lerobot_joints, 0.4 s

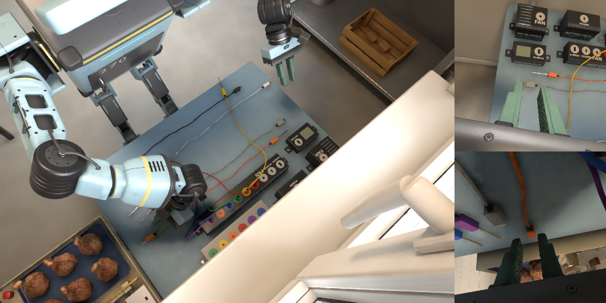R joints 129 14 -127 83 87 -94 -24, 548 -227 45, 1 -66 -76, 100 2 0, 22. L joints 145 80 -109 134 71 -69 52, 474 332 199, 57 -7 -82, -10 -99 1, 22. Torso joints 377. Base. Camera 780 -191 991, -28 27 -92, 64 77 3
{"right_j1.pos": 128.7, "right_j2.pos": 13.7, "right_j3.pos": -127.4, "right_j4.pos": 83.2, "right_j5.pos": 86.9, "right_j6.pos": -93.9, "right_j7.pos": -24.3, "right_grip.pos": 20, "left_j1.pos": 145.1, "left_j2.pos": 80.2, "left_j3.pos": -108.7, "left_j4.pos": 134.4, "left_j5.pos": 71.3, "left_j6.pos": -68.8, "left_j7.pos": 52.4, "left_grip.pos": 20, "t1.pos": 376.7, "forward.pos": 0.0, "left.pos": 0.0, "turn_left.pos": 0.0}

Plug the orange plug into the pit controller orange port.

{"right_j1.pos": 127.4, "right_j2.pos": 15.2, "right_j3.pos": -128.2, "right_j4.pos": 82.9, "right_j5.pos": 85.7, "right_j6.pos": -92.8, "right_j7.pos": -24.3, "right_grip.pos": 20, "left_j1.pos": 145.1, "left_j2.pos": 80.2, "left_j3.pos": -108.7, "left_j4.pos": 134.4, "left_j5.pos": 71.3, "left_j6.pos": -68.8, "left_j7.pos": 52.4, "left_grip.pos": 20, "t1.pos": 376.7, "forward.pos": 0.1, "left.pos": 0.0, "turn_left.pos": 0.0}
